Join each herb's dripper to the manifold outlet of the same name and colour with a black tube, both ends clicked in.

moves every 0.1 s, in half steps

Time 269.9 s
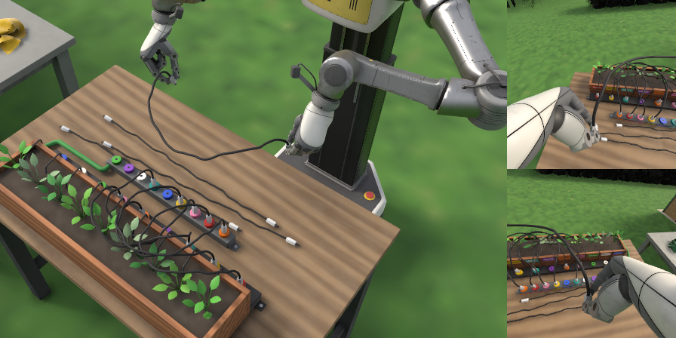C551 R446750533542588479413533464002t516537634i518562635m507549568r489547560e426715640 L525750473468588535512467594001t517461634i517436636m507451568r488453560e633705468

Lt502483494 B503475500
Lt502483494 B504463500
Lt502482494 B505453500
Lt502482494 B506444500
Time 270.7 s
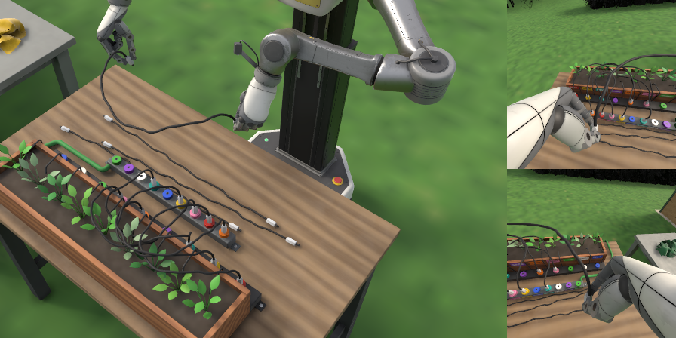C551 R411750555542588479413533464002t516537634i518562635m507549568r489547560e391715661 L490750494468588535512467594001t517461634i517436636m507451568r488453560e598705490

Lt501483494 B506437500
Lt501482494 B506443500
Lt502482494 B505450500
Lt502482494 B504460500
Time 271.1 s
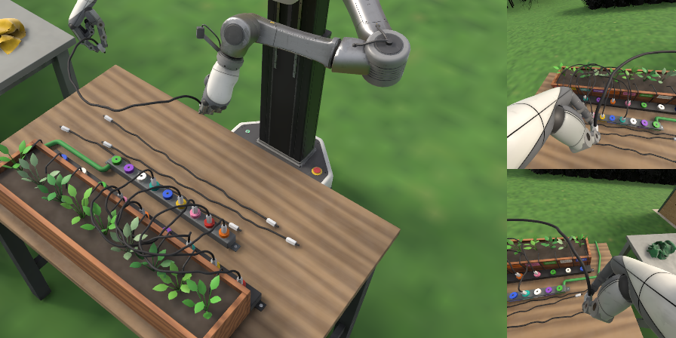C551 R389750568542588478413533464002t516537634i518562635m507549568r489547560e370715674 L468750507468588535512467594001t517461634i519436636m507451568r488453560e578705503

Ri502484494 Lt502482493 B503471500
Lt502482493 B502483500
Lt502482494
hold
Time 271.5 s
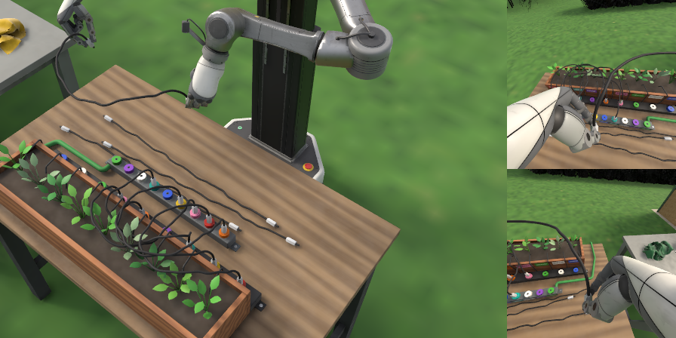C551 R382750572542588478413533464002t516538634i518563635m507549568r489547560e363715678 L461750512468588535512467594001t517461634i519436636m507451568r488453560e571705507

hold
hold
hold
hold
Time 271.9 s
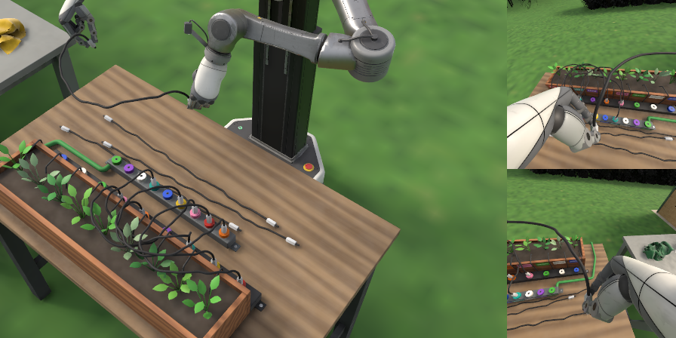C551 R383750572542588479413533464002t516538634i518563635m507549568r489547560e363715678 L462750511468588535512467594001t517461634i519436636m507451568r488453560e571706507

hold
hold
R496502488498500501500 L495504494498498501500
R483506473495502504500 L485510486494494502500
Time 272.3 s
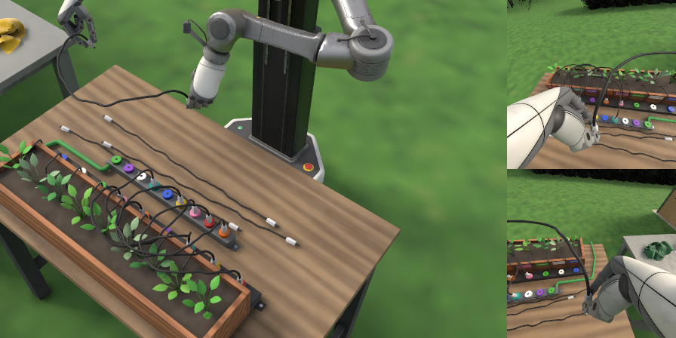C551 R383750571542588478413533464002t516538634i518563635m507549568r489547560e363715678 L461751511468588535512467594001t517461634i519436636m507451568r488453560e570706507

R464516450493504508500 L470522475491488504500
R451524432491506509500 L458530466486484505500
R446530418488508511500t504521492i503479491 L455540461485482506500t504480492i502521491
R446534416487508512500t505525490i504475489 L457548465483480507500t505476490i503525489
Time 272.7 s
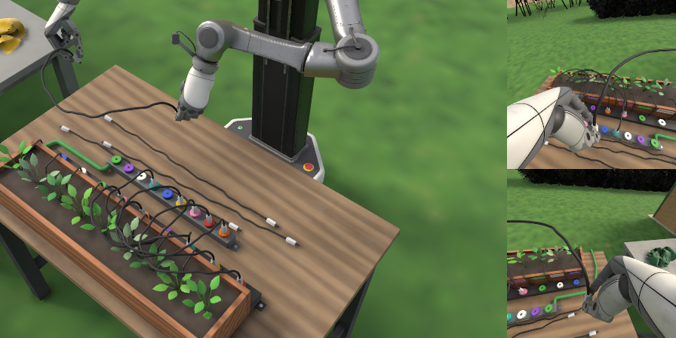C551 R373755557536589472410526465002t516538634i517562635m507549568r489547560e365721669 L453757504462589524503475597001t517461634i518436636m507451568r488453560e562713507

R451546419487508512500t506529487i506472486 L466560473483478507500t505472488i504529487
R457560427485510513500t506533485i507469484e523544446 L474570482483478507500t506468485i507532484e461560514
R464576437486510515500t506536482i507466481 L482580489481478509500t506465483i507535481e467564519
R470588445486508515500t507537480i508464479 L485586493481478509500t507462480i509538478e469570525
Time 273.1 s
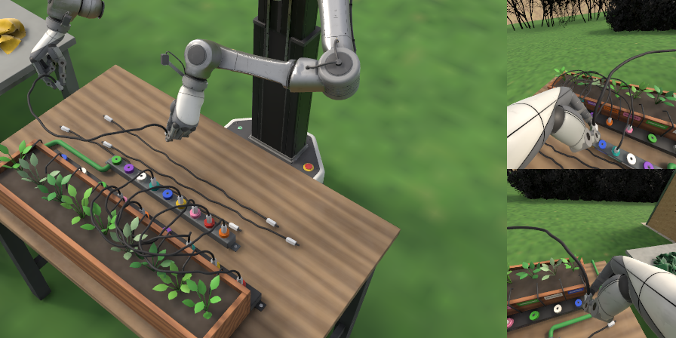C551 R363767541527589463406516469001t517539634i517562635m507549568r489547560e369729658 L446771498455589508489486598000t517460634i517437635m507451568r488453560e555725509

R475598449486508515500t507537481 L486586495483478507500t507462480e467574529
R477600455485510513500t506537481 L486584495483478507500t507462480e464570531
R482598461487510512500t506536481 L486586495483478507500t507463480e463566534
R486594471487508512500t506537481 L488584494483480507500t507463480e464562536
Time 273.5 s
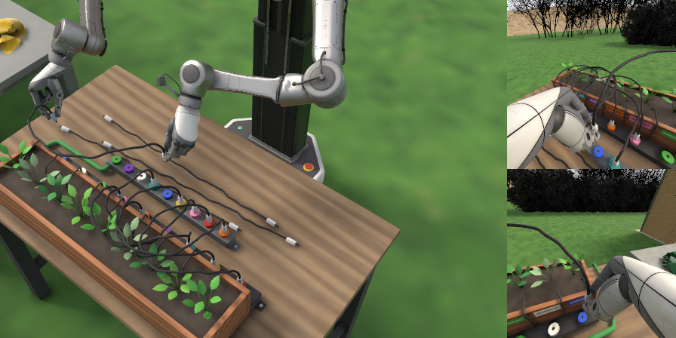C551 R357788531517587454404505473000t517539633i517562635m507549568r489547560e377742651 L443789495451587490474496597000t517460634i517436635m507451568r488453560e549739516

R490586480487508512500t506536481 L491580494485482506500t507463480e467558536
R493578488488508511500t506536481 L494574495486484505500t506463481e469552535
R497558492491506509500t506536481 L495554496489488505500t506463481e473538527
R500538497495504506500t506536481 L499536498492492503500t506463481e480524520
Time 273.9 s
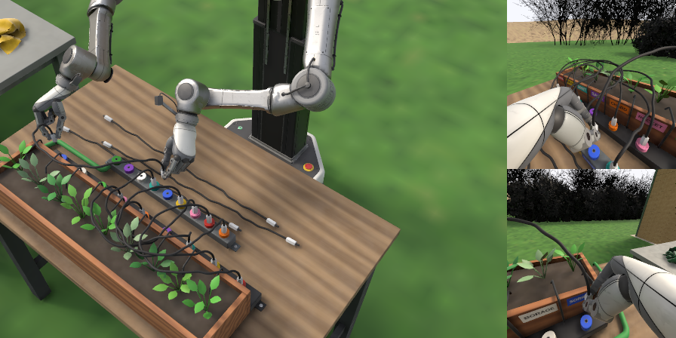C551 R354804527509585448403497477000t517539633i517562635m507549568r489547560e385752648 L441804493450584477464504593000t517460634i517436635m507451568r488453560e543749522

R500518500t505533483i507466481 L500516500497494502500t506466482i508536480
Rt504526489i505473487m500501499r500500499 Lt505473488i506530486m500500499r500500499
Rt504518494i504480492m500501498 Lt504481493i504522491m500500498
Rt503515495i502483493m500500499 Lt503484494i503519492m500500499
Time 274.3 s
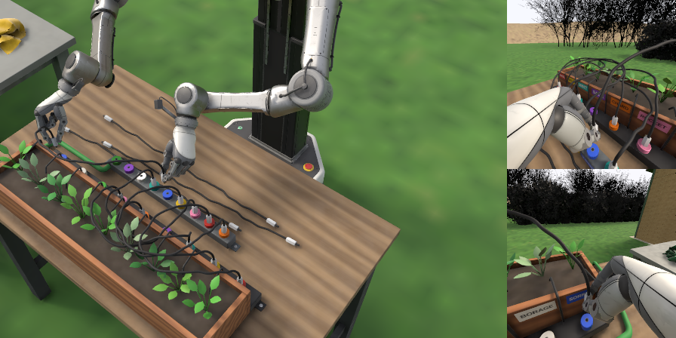C551 R354806527508584447403495478001t517538634i519562635m507549567r489547559e387754647 L441806493450583474461505592000t517460634i517436635m507451567r488453560e542751524

Rt503516494 Lt504483494
Rt504517494i502483493 Lm500500501
hold
R503496500
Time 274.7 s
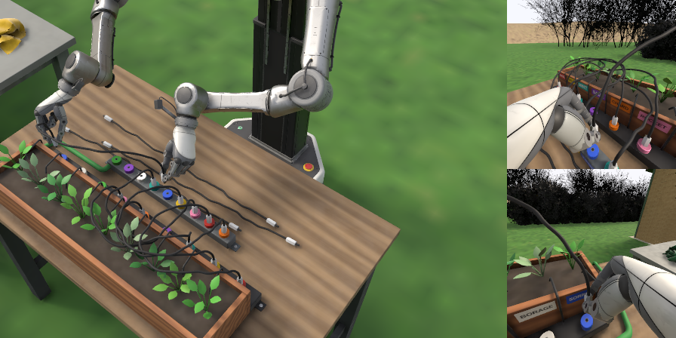C551 R354806527508584447403495478002t516538634i518562635m507549567r489547559e387754647 L441806493450583474461505592001t517461634i517437635m507451567r489453559e542751524

hold
hold
hold
hold
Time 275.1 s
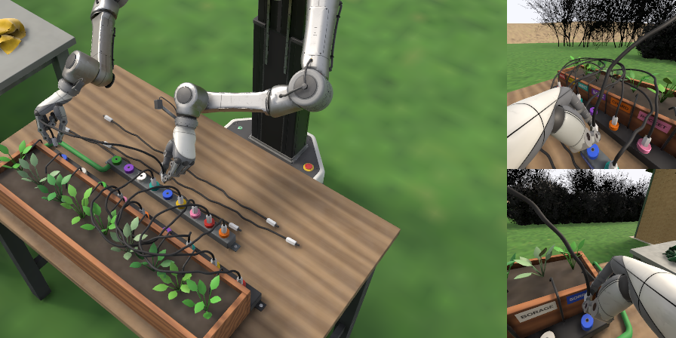C551 R354806526508584447403495478002t516538634i518562635m507549567r489547559e387754647 L441806493450583474461505592001t517461634i517437635m507451567r489453559e542751524

hold
hold
hold
hold
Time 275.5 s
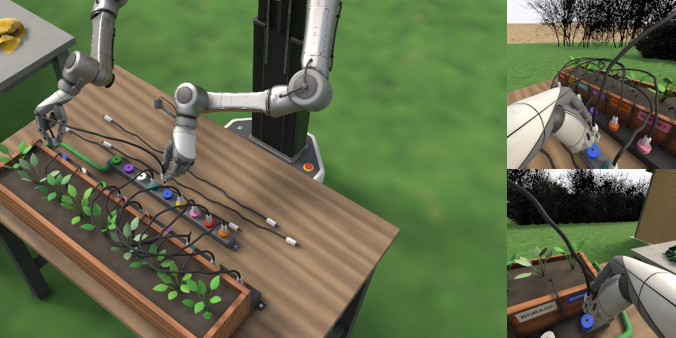C551 R354806526508584447403495478002t516538634i518562635m507549567r489547559e387754647 L441806493450583474461505592001t517461634i517437635m507451567r489453559e542751524

hold
hold
hold
hold
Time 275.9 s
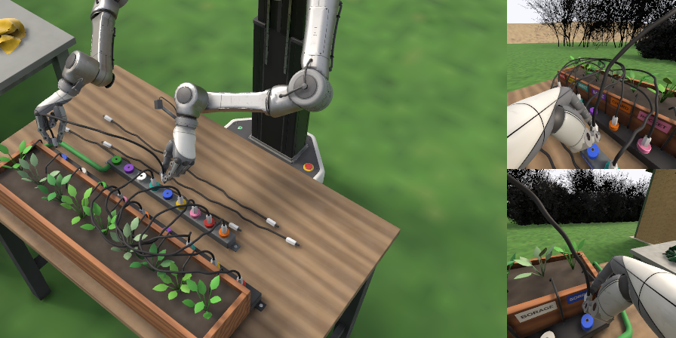C551 R354806526508584447403495478002t516538634i518562635m507549567r489547559e387754647 L441806493450583474461505592001t517461634i517437635m507451567r489453559e542751524

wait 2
Rt505517494m500500501r500500501
R504508502t505517494 L503508500502500499500
R504530502503500498500t505517494 L505532496508500494500
R506544501506500495500t505517494 L505548496511502495500
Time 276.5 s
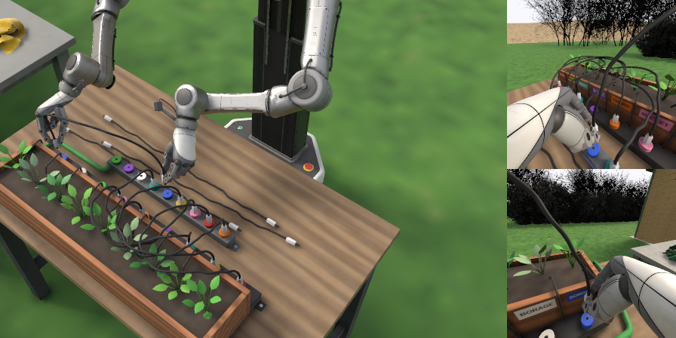C551 R354809527508585448402496478002t516538634i518562635m507549567r489547560e388755646 L441809493452584476461504592001t517461634i517437635m507451567r489453559e541751524

R504542499t505517494 L503544498508502497500t504480492i504520492r500500501e490508507
R503532500t505517494 L503532500t505475490i505524490e489506505
R502522503t505517494 L501520502t505472488i505528487
R502514503t505517494 L502514503t504478492i504522491
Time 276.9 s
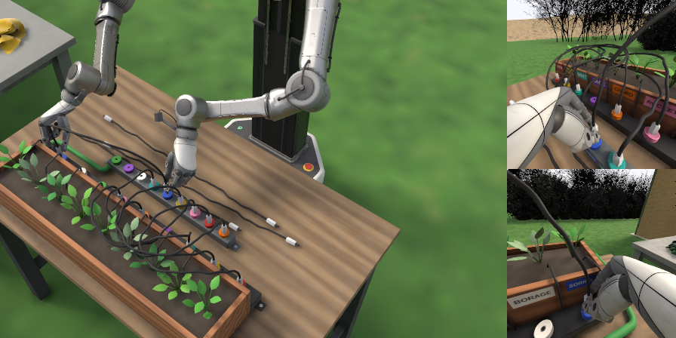C551 R355817526509586450402498478002t516538634i518562635m507549567r489547560e391757644 L441817492453586480462501592001t517461634i517437635m507451567r488453560e540753526

R500510503t505517494 L502510503t504482493i503518493
R501510502t505517494 L501510502
R501512502t505517494 L501514502
R503512500t505517494 L503512500
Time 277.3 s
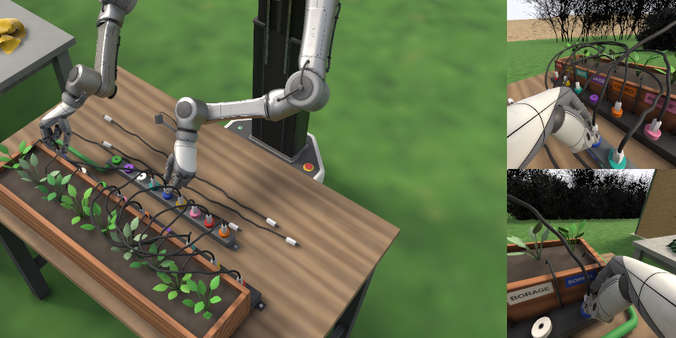C551 R355819527509586449402498478002t516538634i518562635m507549567r489547560e392758643 L441820493452586479462501593001t517461634i517436635m507451567r488453560e540754527

Rt506521492i503479491 L503510500t504478492i504523491
Rt506525490i503475489 Lt505474489i505527488
Rt507529488i504472486 Lt505471487i506530486
Rt507532485i503468482 Lt506467485i507534483
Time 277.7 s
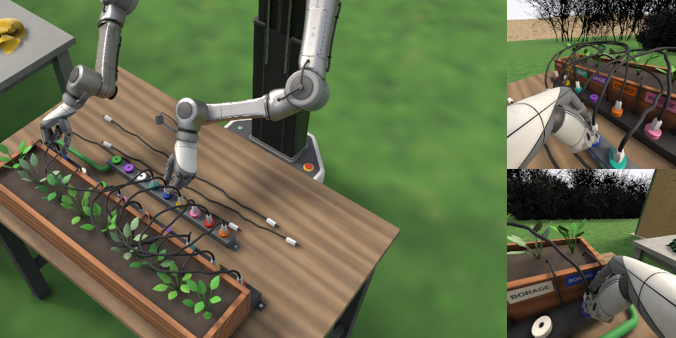C551 R355820526509586449402498478001t517538634i520562635m507549567r489547560e393758643 L441820493452585479462501593000t517460634i517436635m507451567r488453560e540755527

Rt508536482i505465480 Lt506464482i508537480
Rt508538481i508465480 Lt506462480i508538478
Lt506462480
Rt508537481 Lt506463480
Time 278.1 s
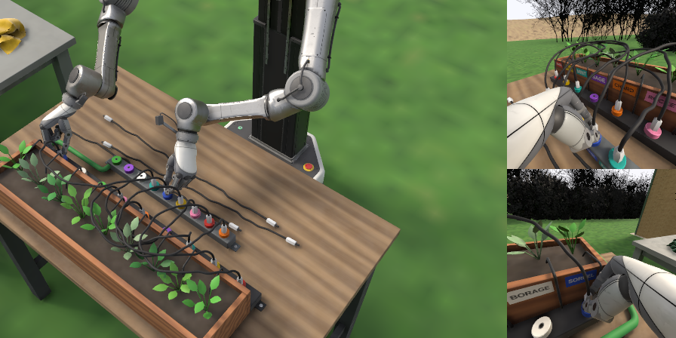C551 R355820526509586449402498478001t517538634i517562634m507549567r489547560e393758643 L441821493452585479462501593000t517460633i517436635m507451567r488453560e540755527

Lt506463480i508539478
Lt506463481
Lt506464481
Lt506464481
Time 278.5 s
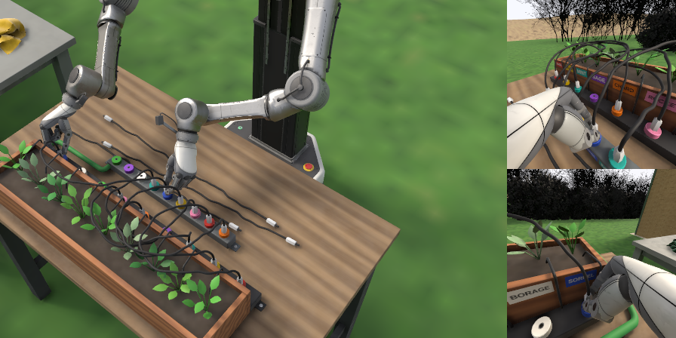C551 R355820526509586449402498478001t517539633i517562635m507549567r489547560e393758643 L441821493452585479462501593000t517459633i517436635m507451567r488453560e540755527

Lt506463481
Lt506463481
Lt506463481
Lt506464481
Lt506464481
Lt506464481
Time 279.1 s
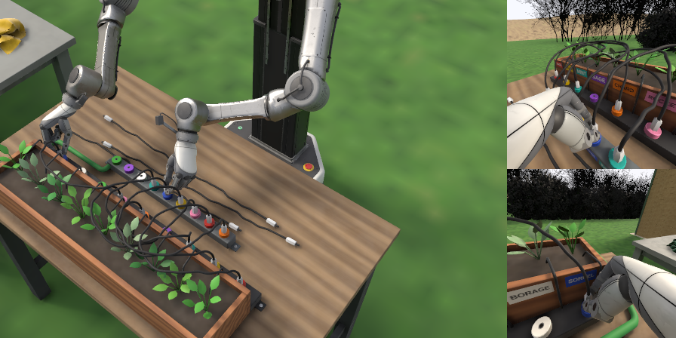C551 R355820526509586449402498478001t517539633i517562635m507549567r489547560e393758643 L441821493452585479462501593000t517459633i517436635m507451567r488453560e540755527

R501510504500500503500t507534483i507467482 Lt506464481
R502514506499500506500t508533484i507468483 Lt506464481
R502518506499500506500 Lt506464481
R501518504t507532485i506469484 Lt506464481
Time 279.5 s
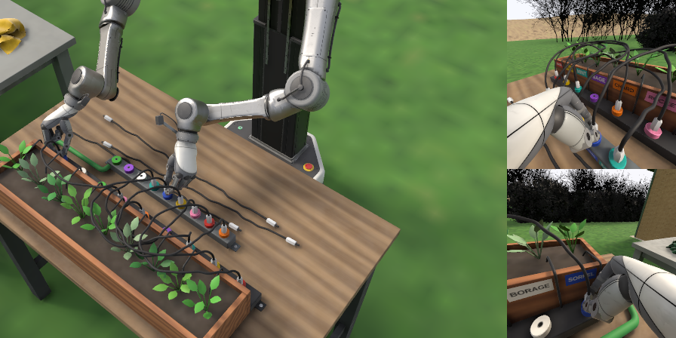C551 R355821527507585448403494478001t517539633i517562635m507549567r489547560e394759643 L441820493452585479462501593000t517459633i517436635m507451567r488453560e540755527

R501518504501500502500t507531485 Lt506464481
Rt507531486i506470485 Lt506464481
Rt507531486 Lt506464481
R498516504 Lt506464481
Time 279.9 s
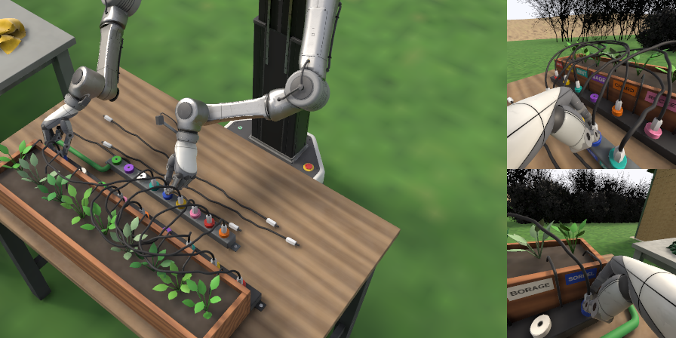C551 R355821527506585448403494478001t517539633i518562635m507549567r489547560e394760643 L441821493452585479462501593000t517459633i517436635m507451567r488453560e540755527

Lt506464481
Lt506464481
Lt506464481
R501514504t505520492i504480491 Lt504475490i505527488
R501504502500500500500t501505499i501495499 L500500500t501494498i501507498
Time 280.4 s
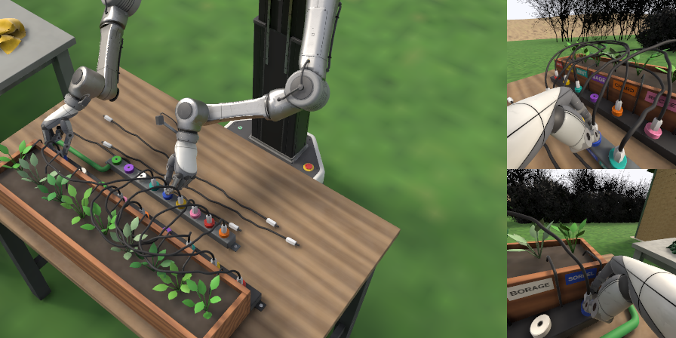C551 R355821527507585448403494478001t517539633i520563635m507549567r489547560e394760643 L441820493452585479462501593000t517460634i517436635m507451567r488453560e540755527

R501498502t500499500i499500500 L501498502500500500500t500501500i500499500
R501496502i497500500
R501492502t500500499i499500499 L503496500
R503482500500500497500t500500499i499500499e489488495 L503484500t500500499i500500499
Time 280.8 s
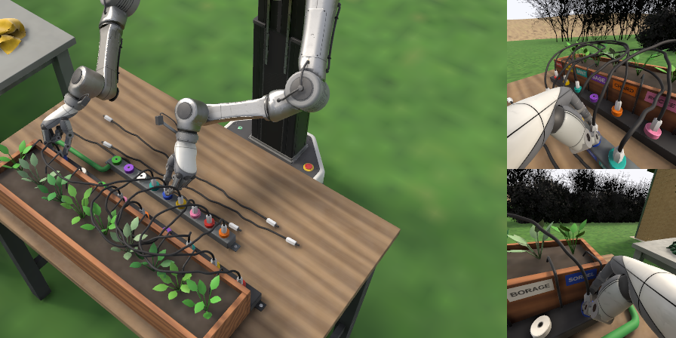C551 R355820526507585448403494478004t516536633i517565635m507549567r489547560e394760644 L441820493452585480462501593004t516462634i517434636m507451567r488453560e540755527

R503472498500500493500t499498499i499502499e484482495 L500474500500500503500t500503500i500497500
R503470498499500491500i499502500e484480495 L499470498i500496500
R502474499500500493500t500498500i500502500e488484494 L499476498t500503500
R500484500t500498501m500499503r500498503 Lt500503500i499500500m500501505r500502504
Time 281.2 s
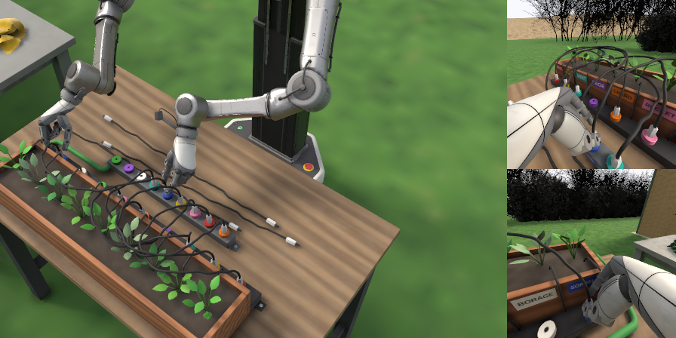C551 R355815526511585448403499478007t516534633i517566635m507549568r489547560e390756644 L441815492451585480462501593008t516465634i517430635m507451567r489453560e541753526

Rm500500504r500497506 Lm500501506r501503507
Ri500502501m500500504r500498505 L501498502i500501500r501503507
Rm500500502 Lt500501501m500503505r500501506
Rm500500502 Lm499502505r500500504
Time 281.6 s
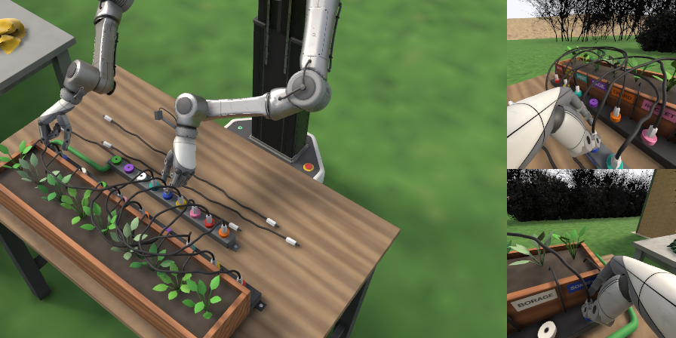C551 R355815526511585448402499478009t516533634i517567635m507548572r489544566e390756644 L441815492451585480462501593009t516467634i517431636m507454575r489457569e541753525

R502498499502500499500
Rt500501500i500498500m499499508r500499506 Lt500498500i500503500m499498505r500500502
R501498502t500503501i500496500 L504500502t501495500i500505500
Ri500495500 Lt501495500i500505500m500499502
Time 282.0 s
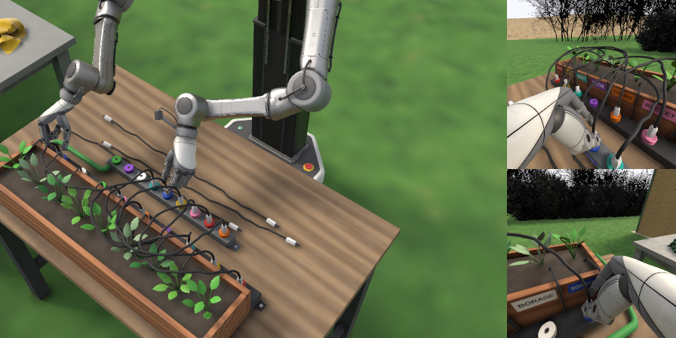C551 R355815526512585448402500478005t516534634i517565635m507547579r489543571e390756644 L441815492451585480462501593004t516464634i517434636m506453580r489456572e541753526

Rt500504500i500495500r500500501 L504498502t501495500i501506500
R502498503t501505500i501495500 Lt501495500i501506500
Rt501505500i501495500 Lt501496500i501506500
Rt501504500i501495500 L501500502t501496500i501506500
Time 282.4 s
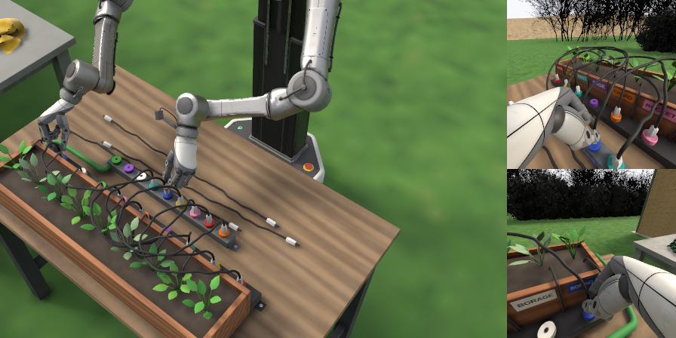C551 R355815526512585448402500478000t517539635i518559636m506547580r489543572e390756644 L441815492451585479462501593000t517460635i518440636m507453580r489456572e542753525

R501500502t501505500i501494499 Lt501495500i501507499
R502504503t501506500i501494499 L502504503t501494499i501508498
R502510506t501507499i500498499 L505512504t501492497i501509497
R502516506t502516494i503483494m500500499r500500499 L507518502t503476491i504525490m500500498r500500497
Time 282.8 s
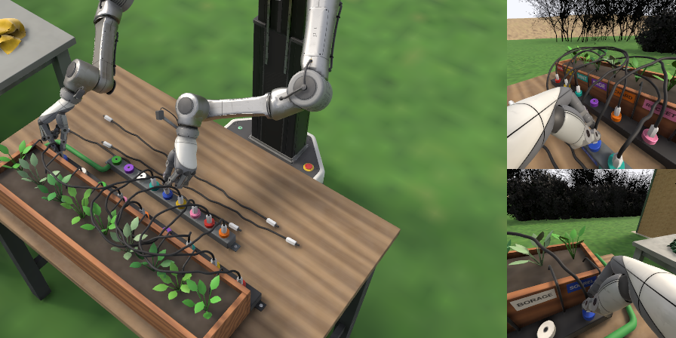C551 R355815526512585448403500478000t517539636i518557636m506547580r489543572e390756644 L442815492451585479462501593000t517460635i518442636m507453580r489456572e542753526

R501518504500500500500t504532485i506468484m500500496r500500497 L504520502t502480493i503521492m500500496
R500520503t506546475i508457473r500500497 L501520502502498499500t502485496i502514495r500500497e492502503
Rt507546476m500500497r500500497 Lt501488497i501510497r500499498
Rt505540481i507463478m500500497r500500497 Lt501489497
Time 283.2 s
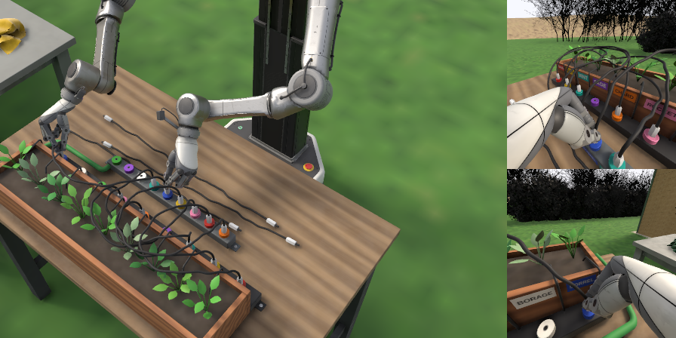C551 R355815527512584447403499477000t517541635i519556636m506547576r489543568e391757644 L442816493451584479461501592000t517461635i518444636m507453576r489456568e541753526

Rt504535485i506467483m500500497r500500497 Lt502487497i501510497
Rt504529488i505472486m500500497r500500497 Lt502487497
Rt503524491i504477490m500500497r500501498 Lr500501500
R498516504t502518494i502483493m500500499 L503518500t501488496
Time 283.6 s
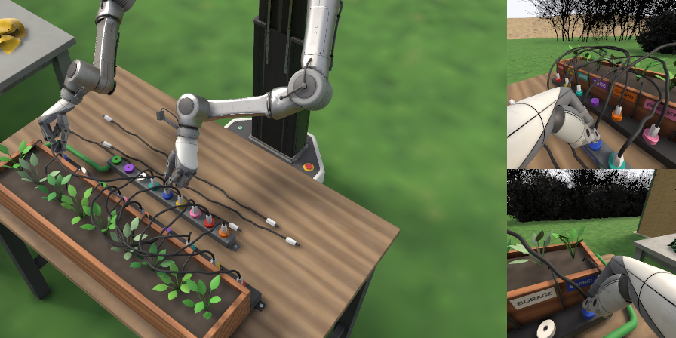C551 R355815527512584447403499477000t517540635i518556636m506547572r489544564e391757644 L442816493451584479462501592000t517460636i518443636m507453576r489456567e541753526

R494518505t502513497i502489496m500500501r500501500 L503518498t501488496
R494522505t502512497i502490497m500500503r500500502 L505522496
R498526504t502512497m500500503 L504526499
R501530504t501512497m500500503r500500502 L504532502
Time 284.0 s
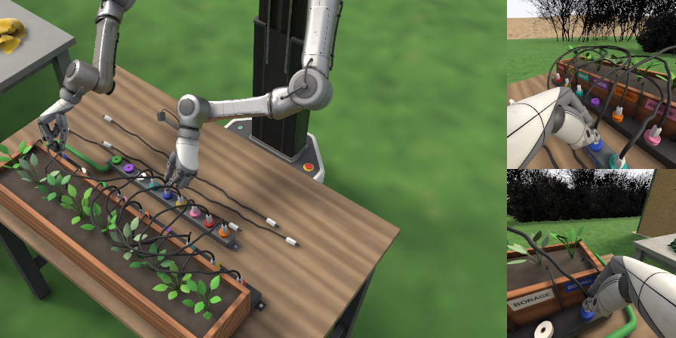C551 R355816527512584447403499477000t517541635i519557636m506547575r489544566e391757644 L442817492451584479462501592000t517461635i518443636m507453576r489456567e542753526

R501536504t501512497r500500502 L501536502e499520516
R501538504t501512497 L503532500e501524519
R500534503t502512496 L506534501e503524520
R498532504t502512496 Le502518516
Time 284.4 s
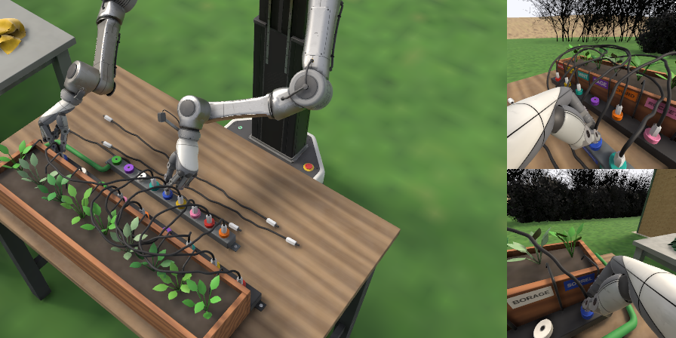C551 R355817527512584447403499477000t517540636i519557636m506547576r489544568e391757644 L442817492450584479462501592000t517461635i518443636m507453576r489456567e542756528

R499534506t502512496 L506534501
R499530506t502513496 L506532501
R500524503 L504526499
R500522503 L504524499
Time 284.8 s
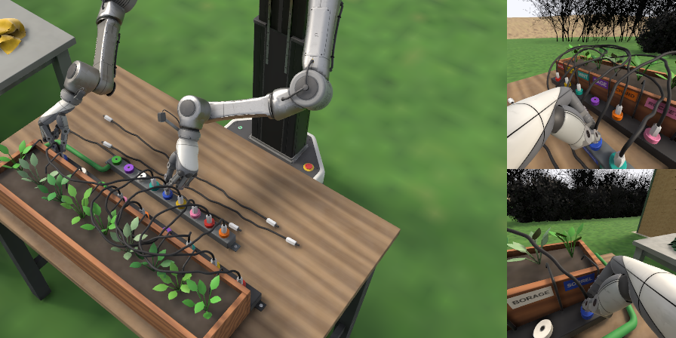C551 R355817527512584447403499477000t517540635i519557636m506547576r489544568e391758644 L442817492450584479462501592000t517461635i518444636m507453576r489456567e542756528

R500522503
hold
Rt502513496
Rt502513496
R500514503t502513496 L503516500
R501500502t502513496 L503502500
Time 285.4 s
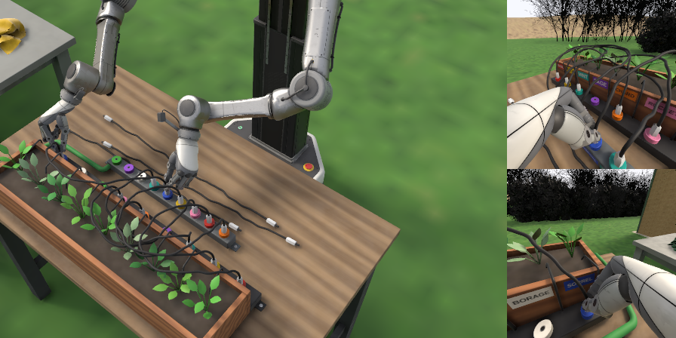C551 R355817527512584447403499477000t517539635i519556636m506547576r489544568e391757644 L442817492450584479462501592000t517461635i518443636m507453576r489456567e542756528

R501494502t502513496 L502494499
R501490502t502513496i501489496 L503492500
R502490503t502515496i501488496 L504492502500500500500
Rt502516495i502487495 Lt502487497
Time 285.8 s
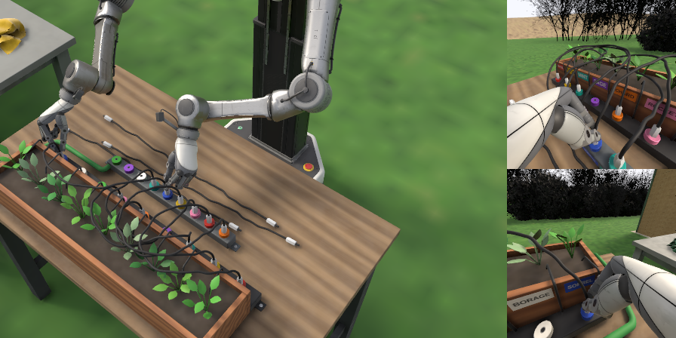C551 R354816527512585448403500478000t516539636i518557636m506547576r489544568e390757645 L442816492451585480462500592000t517461635i518444636m507453576r489456567e543756528

Rt502517495i502485495m500500499r500500499 Lt502487496i502511496
Rt502518494i502484494m500500498r500500498 Lt502486496i502512496
Rt502519494i503483494m500500497r500500497 Lt502485495i502514495m500500498r500499499
Rt502521493i503482493m500500497r500501497 Lt502484495i502515494m500500497r500499498
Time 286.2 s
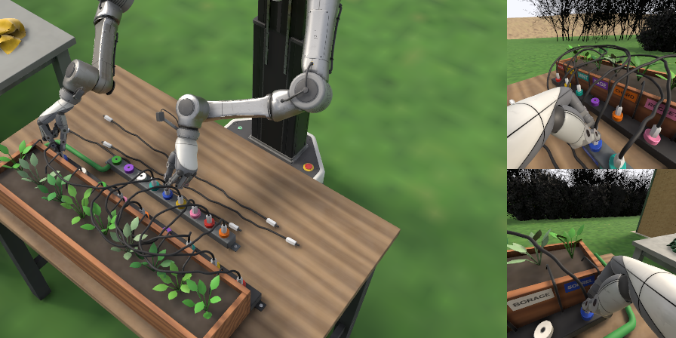C551 R354816527512585448402500478000t516538636i518556636m506547574r489544565e390757645 L442816492451585480461500592000t517460635i519443636m507453575r489456567e543756528

Rt503522493i504481493m500500497 L502494503t502482494i502516494r500499498
R505494504t503524492i504480492r500501498 L504492502t502482494i502517493m500499498r500499498
Rt503525491i504479491m500501498 Lt502481494i502519493m500499498r500499498
Rt503526491i504478491m500501498r500501498 Lt503480493i503520492r500500498
